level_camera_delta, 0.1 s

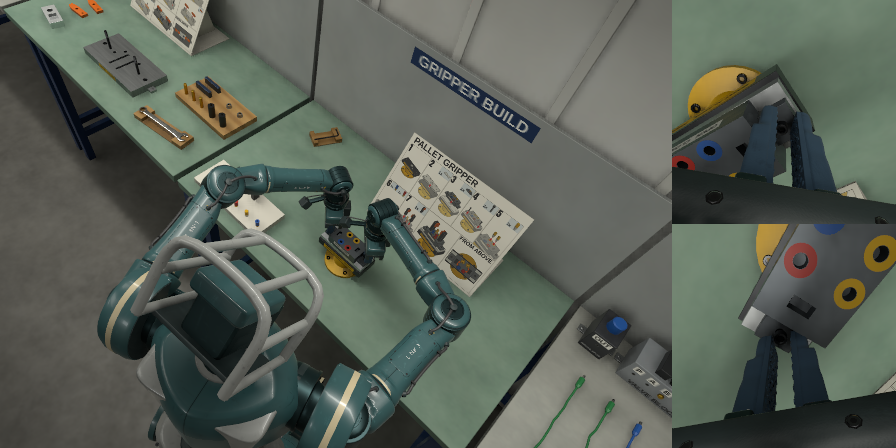R 222 1144 693, 0 100 0, 0 0 100, 13. L 115 1145 785, 0 100 0, -1 0 100, 13. Base. Camera 1253, 9 82 57, 99 -11 0

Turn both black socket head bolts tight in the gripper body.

R500500499500499500500 L500500499500500500500 B500500500
